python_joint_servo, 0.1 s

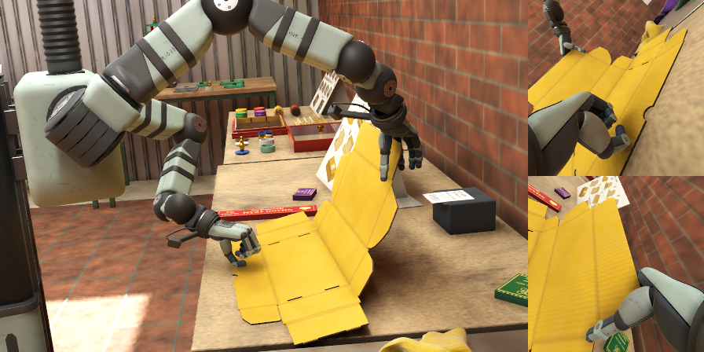R joints 130 0 -20 78 -44 -18 -19, 620 -200 225, 0 1 -100, 80 60 1, 81, tips 13 -10 103, 20 81 107, 3 90 105, -11 90 102. L joints 70 23 36 121 -65 51 -131, 370 -15 11, 35 -28 -89, -69 56 -45, 0, tips 14 -26 89, 17 -28 64, 5 -36 62, -9 -34 56. Torso joints 742. Base. Camera 57 -1273 537, 26 93 -25, 95 -29 -7
right.servo_j([2.277, 0.007, -0.355, 1.357, -0.765, -0.307, -0.333])
right.gripper.move(0.081)
right.move_thumb(0.013, -0.010, 0.103)
right.move_index(0.020, 0.081, 0.107)
right.move_middle(0.003, 0.090, 0.105)
right.move_ring(-0.011, 0.090, 0.102)
left.servo_j([1.214, 0.403, 0.627, 2.119, -1.139, 0.884, -2.278])
left.gripper.move(0.000)
left.move_thumb(0.014, -0.026, 0.089)
left.move_index(0.017, -0.028, 0.064)
left.move_middle(0.005, -0.036, 0.062)
left.move_ring(-0.009, -0.034, 0.056)
torso.move(0.742)
base.move(0.000, 0.000, 0.000)

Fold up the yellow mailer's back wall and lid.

right.servo_j([2.332, 0.031, -0.382, 1.397, -0.876, -0.380, -0.447])
right.move_index(0.020, 0.091, 0.104)
left.servo_j([1.189, 0.394, 0.622, 2.072, -1.150, 0.855, -2.275])
left.move_thumb(0.014, -0.024, 0.090)
